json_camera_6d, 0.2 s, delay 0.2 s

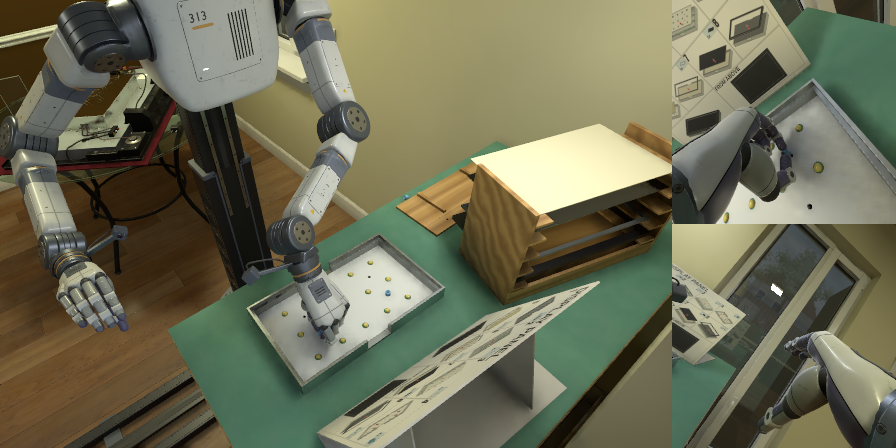R -370 166 720, 59 81 -8, 35 -34 -87, 96, tips 15 -12 123, 21 106 124, 4 106 125, -13 107 122, -28 104 102. L -27 226 859, 5 73 68, -59 -52 62, 1, tips 18 -34 107, 19 -56 109, 7 -45 63, -10 -43 56, -22 -42 51. Base. Camera 763, -5 -74 -68
{"right": {"position": [-0.370, 0.166, 0.720], "rotation": [0.731, -0.485, 0.480, 0.351, -0.336, -0.874], "gripper": 0.096, "thumb": [0.015, -0.012, 0.123], "index": [0.021, 0.106, 0.124], "middle": [0.004, 0.106, 0.125], "ring": [-0.013, 0.107, 0.122], "little": [-0.028, 0.104, 0.102]}, "left": {"position": [-0.027, 0.226, 0.859], "rotation": [-0.807, 0.430, -0.405, -0.588, -0.525, 0.616], "gripper": 0.001, "thumb": [0.018, -0.034, 0.107], "index": [0.019, -0.056, 0.109], "middle": [0.007, -0.045, 0.063], "ring": [-0.010, -0.043, 0.056], "little": [-0.022, -0.042, 0.051]}, "base": [0.000, 0.000, 0.000]}

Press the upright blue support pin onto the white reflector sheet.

{"right": {"position": [-0.370, 0.166, 0.720], "rotation": [0.731, -0.485, 0.480, 0.351, -0.336, -0.874], "gripper": 0.096, "thumb": [0.015, -0.012, 0.123], "index": [0.021, 0.106, 0.124], "middle": [0.004, 0.106, 0.125], "ring": [-0.013, 0.107, 0.122], "little": [-0.028, 0.104, 0.102]}, "left": {"position": [-0.026, 0.230, 0.863], "rotation": [-0.807, 0.430, -0.405, -0.588, -0.525, 0.615], "gripper": 0.000, "thumb": [0.019, -0.045, 0.101], "index": [0.022, -0.044, 0.101], "middle": [0.007, -0.045, 0.062], "ring": [-0.011, -0.042, 0.056], "little": [-0.022, -0.042, 0.051]}, "base": [0.000, 0.000, 0.000]}
